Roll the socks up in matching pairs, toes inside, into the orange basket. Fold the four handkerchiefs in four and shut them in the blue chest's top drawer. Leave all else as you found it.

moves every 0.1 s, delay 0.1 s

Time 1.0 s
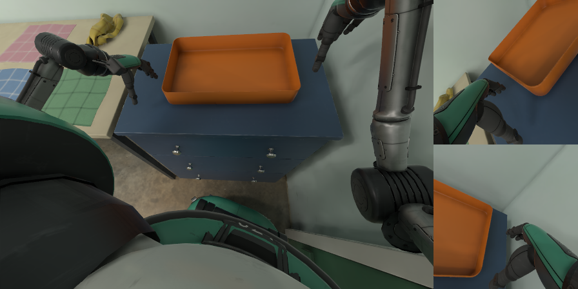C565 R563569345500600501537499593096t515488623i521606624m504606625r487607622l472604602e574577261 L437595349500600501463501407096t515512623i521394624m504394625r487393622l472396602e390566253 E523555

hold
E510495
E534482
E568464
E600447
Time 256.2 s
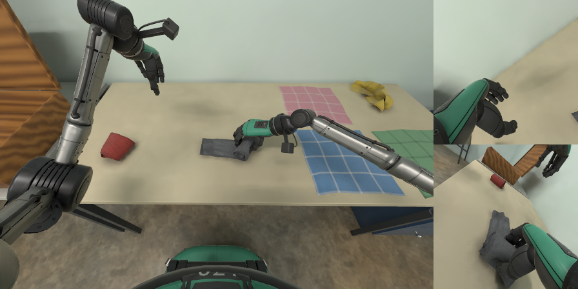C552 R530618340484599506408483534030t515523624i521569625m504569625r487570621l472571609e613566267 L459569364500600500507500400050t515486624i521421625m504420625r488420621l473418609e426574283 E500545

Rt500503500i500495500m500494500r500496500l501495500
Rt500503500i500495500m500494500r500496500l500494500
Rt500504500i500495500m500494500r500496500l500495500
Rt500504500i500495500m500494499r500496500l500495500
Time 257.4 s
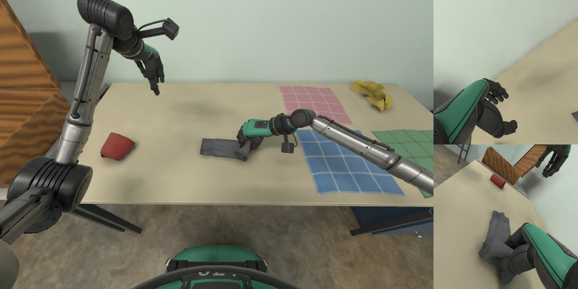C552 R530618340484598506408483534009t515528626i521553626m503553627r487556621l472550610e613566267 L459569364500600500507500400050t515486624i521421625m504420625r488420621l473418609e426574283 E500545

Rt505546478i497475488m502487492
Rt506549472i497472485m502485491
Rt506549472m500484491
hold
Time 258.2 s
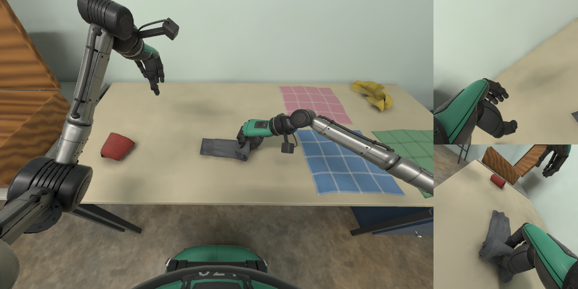C552 R530618340484599506408483534005t516532625i522552626m505552627r487549622l472549610e613566267 L459569364500600500507500400050t515486624i521421625m504420625r488420621l473418609e426574283 E500545

hold
R500501500
Re501497502
hold
hold
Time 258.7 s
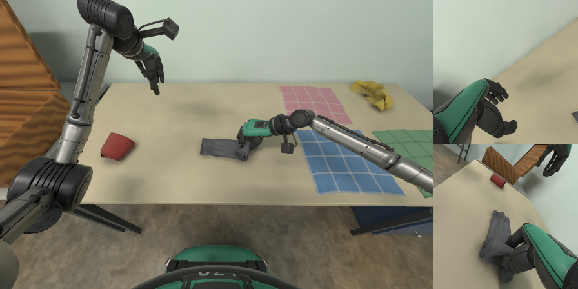C552 R529618340484598506408483534005t516532625i522552626m504552627r487549622l472549610e613566267 L459569364500600500507500400050t515486624i521421625m504420625r488420621l473418609e426574283 E500545

R500501500
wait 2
R500498500498499496500
R500495500497498491500
R500494501496497489500
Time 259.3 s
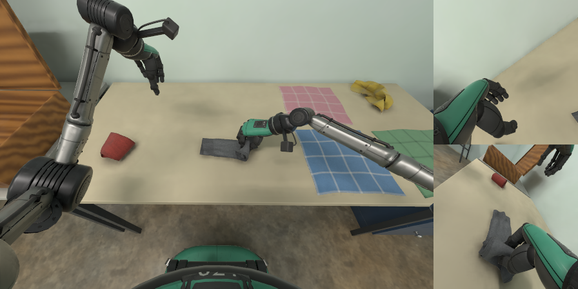C552 R530618340488599504407487533005t516532625i522552626m504552627r487549622l472549610e613565268 L459569363500600500507500400050t515486624i521421625m504420625r488420621l473418609e426574284 E500545

R499493501496497489500
R500493501496497488500
R500493500496497488500
R500493500496498489500
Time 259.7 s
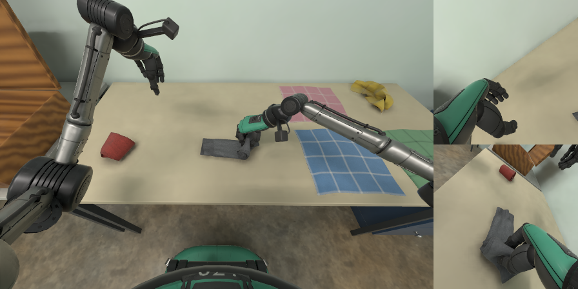C552 R530615340505600499405505529005t516531625i522551626m504552627r487548622l472549610e609563274 L459569363500600500507500400050t515486624i521421625m504420625r488420621l473418609e426574283 E500545

R499493500496498489500t506550472
R499494500496498488500
R498495501497498487500
R497496500497498487500
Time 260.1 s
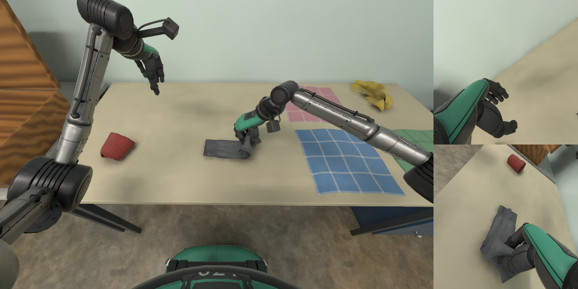C552 R531613340521598494406522526005t516531625i522551626m504551627r487548622l472549610e605560280 L459569363500600500507500400050t515486624i521421625m504420625r488420621l473418609e426574283 E500545

R497495501497498487500
R498496500497498487500
R498496500496498487500
R498496500496498487500
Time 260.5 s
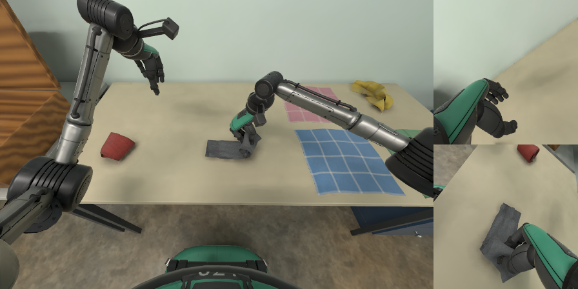C552 R531611340539591491411540522005t516531625i522551626m504551626r487548622l472549610e598558286 L459569363500600500507500400050t515486624i521421625m504420625r488420621l473418609e426574283 E500545

R497496501497497487500
R498496500497497486500
R498496500497498486500
R497498500497499487500
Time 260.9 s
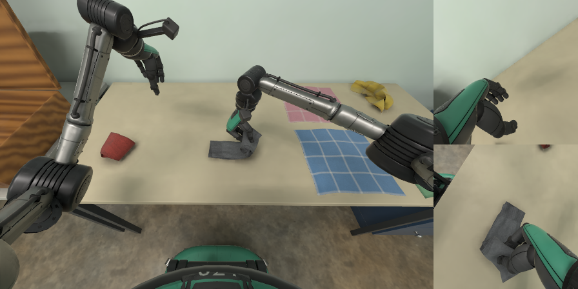C552 R531609340557582488420558517004t516531625i522551626m504551626r487548622l472549610e590555292 L459569363500600500507500400050t515486624i521421625m504420625r488420621l473418609e426574283 E500545

R497500500497499488500
R497500501498498488500
R496500500498498488500
R496501500498498487500e477493508
